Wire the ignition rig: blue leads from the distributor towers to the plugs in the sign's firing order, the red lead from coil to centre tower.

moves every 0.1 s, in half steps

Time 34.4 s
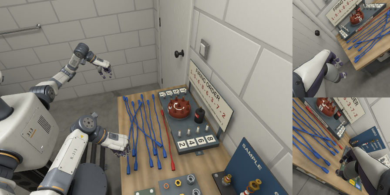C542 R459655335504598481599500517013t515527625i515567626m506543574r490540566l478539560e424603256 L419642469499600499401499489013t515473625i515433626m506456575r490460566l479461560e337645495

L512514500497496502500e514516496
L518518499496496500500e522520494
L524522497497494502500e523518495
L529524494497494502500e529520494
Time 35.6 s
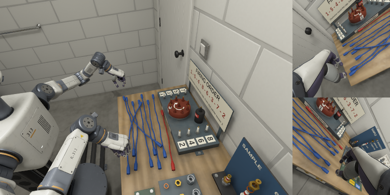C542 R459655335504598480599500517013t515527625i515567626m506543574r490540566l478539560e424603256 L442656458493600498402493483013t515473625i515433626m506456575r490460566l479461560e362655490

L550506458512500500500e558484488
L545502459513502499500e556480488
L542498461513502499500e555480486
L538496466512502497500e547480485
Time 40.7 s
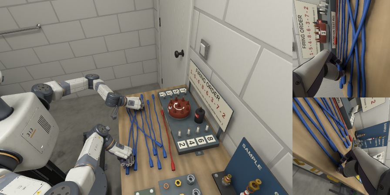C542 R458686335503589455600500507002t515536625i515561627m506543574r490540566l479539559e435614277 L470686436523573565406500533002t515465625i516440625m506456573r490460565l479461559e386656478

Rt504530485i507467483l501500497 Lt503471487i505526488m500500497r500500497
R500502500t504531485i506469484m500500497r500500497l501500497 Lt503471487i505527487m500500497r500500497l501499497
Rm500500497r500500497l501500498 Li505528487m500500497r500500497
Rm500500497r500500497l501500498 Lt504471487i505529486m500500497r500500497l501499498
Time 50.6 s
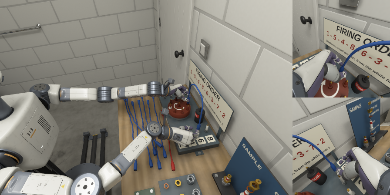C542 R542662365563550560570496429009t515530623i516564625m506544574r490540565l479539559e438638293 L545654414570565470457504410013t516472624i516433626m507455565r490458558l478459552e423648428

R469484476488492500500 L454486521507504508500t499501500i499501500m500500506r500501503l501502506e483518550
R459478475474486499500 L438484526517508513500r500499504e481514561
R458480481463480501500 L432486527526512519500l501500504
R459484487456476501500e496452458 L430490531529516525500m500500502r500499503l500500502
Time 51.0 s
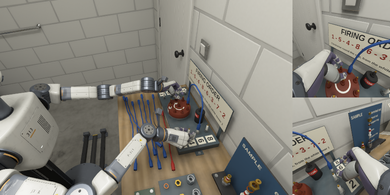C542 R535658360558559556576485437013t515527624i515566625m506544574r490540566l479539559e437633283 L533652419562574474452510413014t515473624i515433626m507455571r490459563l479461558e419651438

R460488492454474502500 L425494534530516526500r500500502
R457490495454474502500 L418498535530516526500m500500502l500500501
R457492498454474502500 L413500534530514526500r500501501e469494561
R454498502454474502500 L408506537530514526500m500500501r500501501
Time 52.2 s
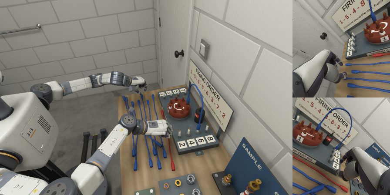C542 R507661361539592503591461517013t515527624i515566625m506544574r490540566l479539559e435610279 L476659442512597519419521445013t515473624i515434626m507457574r490460566l478461560e396651473

R464522517454476502500 L418532531528514527500e457492537
R465524516454476502500 L424532529528514527500
R468526517454476502500 L430534528530514526500
R473530517456476501500 L439536523530514526500
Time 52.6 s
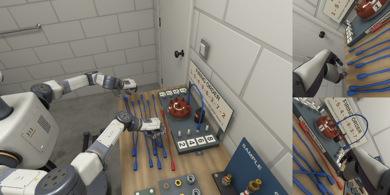C542 R500666363540589480585472544013t515527624i515566625m506544574r490540566l479539559e435605285 L459665449497592539411515457013t515473624i515434626m507457574r490460566l478461560e388649480

R477532516456474501500 L446538519530516526500
R479534515456474501500e501482544 L454540513529514525500
R482534513456476501500e503498540 L462540511527514526500
R486530508461480500500e508518528 L475534508524512521500e498496504
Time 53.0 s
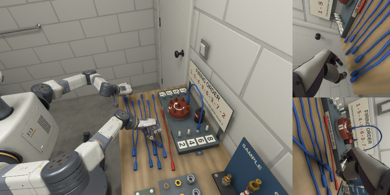C542 R496672366546580461575489565013t515527624i515566625m506544574r490540566l479539559e436603294 L449673453486581558405506469013t515473624i515434626m507457574r490460566l478461560e383649483

R491528505469484502500 L484528505520510518500e503490501
R497522502482490501500 L494522501512506512500e503492501
R498518501493496500500 L496520500
R498512501497498499500
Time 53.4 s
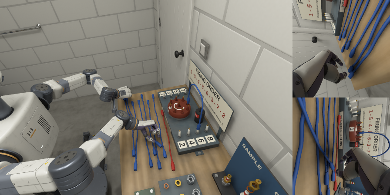C542 R495677366549573453570500572013t515527624i515566625m506544574r490540566l479539559e437606297 L446678454482573566403500474013t515473624i515434626m507457574r490460566l478461560e383648483

L500504500500500500500
hold
hold
hold
R502520503500504500500e505528501 L500520500500504500500
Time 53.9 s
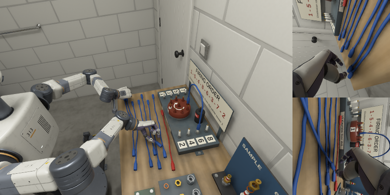C542 R495677366549573452569501572013t515527624i515566625m506544574r490540566l479539559e437606297 L446678454482573566403500474013t515473624i515434626m507457574r490460566l478461560e383649483

R504538507500506500500e509552504 L502536499500506500500
R506542506 L503540501
R504528502 L505528501500504500500
R503514501500498500500 L508516502500508500500
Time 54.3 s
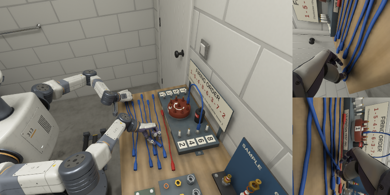C542 R496684367547573451571501570013t515527624i515566625m506544574r490540566l479539559e438614299 L447685454485573567403500478013t515473624i515434626m507457574r490460566l478461560e382651483

R502506503498496501500 L515504505502514499500
R506504506491496508500 L524502509500518500500
R506506506484498517500 L524504509500518500500
R503506505484500519500 L515508505
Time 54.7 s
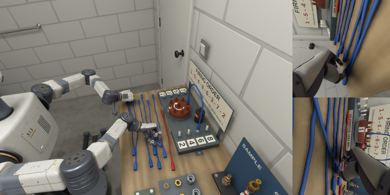C542 R496686367544573448569509571014t515527624i515566625m506544574r490540566l479539559e438615301 L451685455492573568401500488014t514474624i515434626m507457574r490460566l478461560e380650485

R502506503484500517500 L505512501499504498500t502499500
R501506502
hold
R501504502498500501500 L500508504t505497500
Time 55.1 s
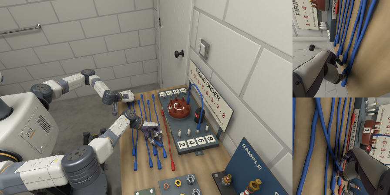C542 R496686367539572443569519570014t515527624i515566625m506544574r490540566l479539559e438615305 L452686455494573568400500490015t512475624i515434626m507457574r490460566l478461560e380650485

Rt500504500i500497500 Lt504499500i501506500
Lt503499500
Rt500504500i500496500 Li500506500
Rt500499500i500496500 Lt503499500i500506500
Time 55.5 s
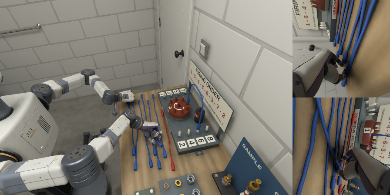C542 R496686368539572442568519570010t515530624i515565625m506544574r490540566l479539559e438615305 L452686455494573568400500490013t512476624i516439626m507457574r490460566l478461560e379650485

Ri500496500 Li500506500
Ri500495500 Li501506500
Ri501495500 Lt504499500i501507499
Ri501495500 Li501506499
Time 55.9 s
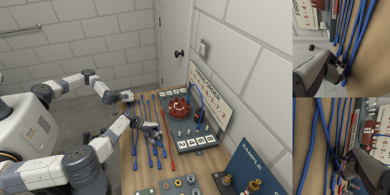C542 R496686368539572442568519570009t514528624i515560626m506544574r490540566l479539559e438615305 L452686455494573568400500490010t511476624i516446626m507457575r490460566l478461560e379650485

Ri501494500 Li501505499
Ri501494500 Li501504499
Ri501494499 Li499500500
Rt501506499i501493498 Lt504491499i501506498m500500499l500500499
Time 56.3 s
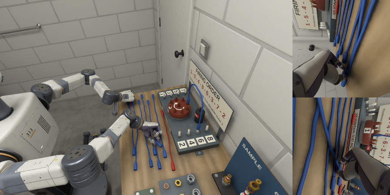C542 R496686368539572442568519570007t514527624i516555626m506544574r490540566l479539559e438615305 L452686455494573568400500490007t511476624i517451625m507457575r490460566l478461560e379650485

Rt502518495i503484493m500500497r500500498l500500498 Lm500500497r500500498l501500498
Rt502520495i503484493r500500497 Lt504490499i501506498
Rt502515496i502488495m500500497l501500497 Lt504489499i501506498r500500498l500500498
Rt502516495i502486494m500500497r500500497 Li501507497m500500499
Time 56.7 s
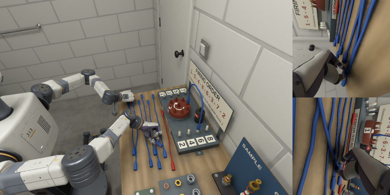C542 R496686367539572442569519570004t515530624i517553625m506544571r490540563l479539557e438615305 L452686455494573568400500490005t511475624i517453624m507456572r490460564l479461558e379650485

Rt502518494i502483492m500500497r500500497l501501498 Lm500500499
Rt502514496i502487495m500500497l500500498 Lt504489498r500499499
R501504502t502516495i500484493m500500497r500500497l500500498
Rt503519494i499482492m500500497l500500498
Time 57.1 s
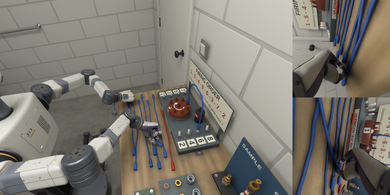C542 R496686367539572442569519570004t514530624i517554625m506544567r490540560l479540555e438615305 L452686455494573568400500490004t511474624i517452624m507456571r490459563l478461557e379650485

Rt504518495i503483493m500500497r500501497l500501498
Rt503513496i502488495m500500497l500501498
Rt503515496i501486494m500501498l500501498
Rt503518494i500483492m500501498r499501499
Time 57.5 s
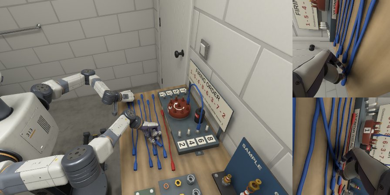C542 R496686367539572442568519570004t515530624i517554625m506544564r490541557l479541552e438615305 L452686455494573568400500490004t511474624i517452624m507456571r490459563l478461557e379650485

Rt503513496i502488495r499501499l500501499
Rt503516495i501486493
Rt503519494i499483492r500501499
Rt504521493i501481491
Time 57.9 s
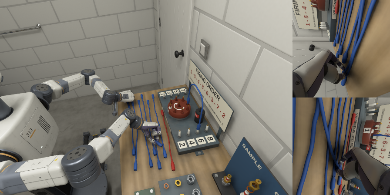C542 R496686368539572442569519570004t515530624i519553625m506545563r490542556l478542551e438615305 L452686455494573568400501490004t511473624i517452624m507456571r490459563l478461557e379650485

Rt504523492i501479490r500501499
Rt505525491i501476488
Ri502478489
Rt504516495i501486494r500501499l500500499
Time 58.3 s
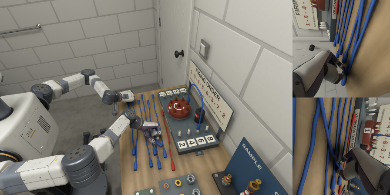C542 R496686368539572442568519570004t515530624i517553625m506545563r490543556l478542551e438615305 L452686455494573568400500490004t511473624i517452624m507456571r490459563l478461557e379650485

Rt504514496i501489496
hold
Rt501515496i503485495
Rl500500501
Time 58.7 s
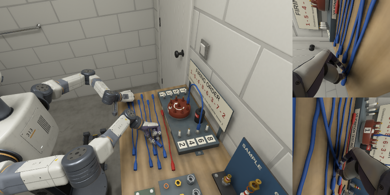C542 R496686367539572442568519570005t516530624i517554626m506545562r490543555l478542550e438615305 L452686455494573568400500490004t511473624i517452624m507456571r490459563l478461557e379650485

Rt500517495i502483493r500500501
Rt501520494i502480491
Rt502519494i503481492l501500500
Rt502515496i503485494
